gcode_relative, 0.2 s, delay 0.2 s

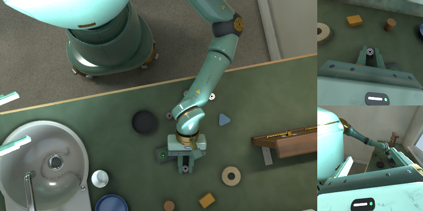R 463 -145 269, -22 97 -7, 92 23 30, 110. L 688 233 15, 79 -13 -60, -17 -98 -1, 20. Camera 551 171 951, -8 2 -100, 19 98 0

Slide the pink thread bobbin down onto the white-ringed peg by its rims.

T1 G91 G1 X0.1 Y0.1 Z0.0
T2 G91 G1 X0.0 Y0.1 Z7.0 A0.0 B0.0 C0.0 S14.7
